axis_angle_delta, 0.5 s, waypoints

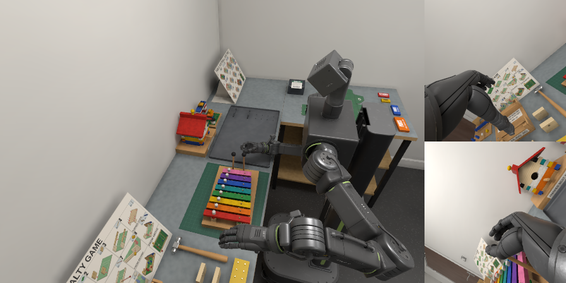R 380 -67 949, 18 90 39, 98 -20 1, 19, tips 12 24 105, 20 54 106, 5 55 106, -8 34 56, -18 33 50. L 279 552 1180, 35 0 -94, -94 0 -35, 81, tips 13 10 103, 18 -89 104, 3 -90 105, -11 -90 102, -24 -88 86. Base. Camera 210 885 1845, 26 -71 -66, -95 -30 -7

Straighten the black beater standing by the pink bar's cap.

right position: 2.2 2.2 6.3; rotation: -1.00 0.08 0.06 12.3; gripper: 1.5; thumb: 0.0 0.2 -0.1; index: 0.0 -0.1 0.0; middle: 0.0 -0.3 -0.1; ring: -0.1 0.0 0.0; little: 0.1 0.0 0.0
left position: 0.0 0.1 0.0; rotation: -0.93 0.37 0.10 0.1
base: 0.0 0.0 0.0
